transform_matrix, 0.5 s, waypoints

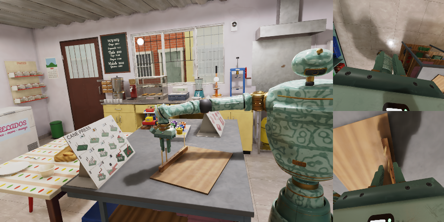R 564 -530 971, 0 1 -100, 28 -96 -1, 26. L 594 347 1100, 1 -1 -100, 41 -91 1, 24. Base. Camera 1247 246 1413, -66 -72 -21, -73 68 -7
right matrix: 0.959 0.283 -0.001 0.564 0.283 -0.959 0.006 -0.530 0.001 -0.006 -1.000 0.971; gripper: 0.026
left matrix: 0.914 0.406 0.010 0.594 0.406 -0.914 -0.011 0.347 0.005 0.014 -1.000 1.100; gripper: 0.024
base: 0.000 0.000 0.000

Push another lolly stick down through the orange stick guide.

right matrix: 0.959 0.282 0.000 0.564 0.282 -0.959 0.006 -0.530 0.002 -0.006 -1.000 0.970; gripper: 0.007
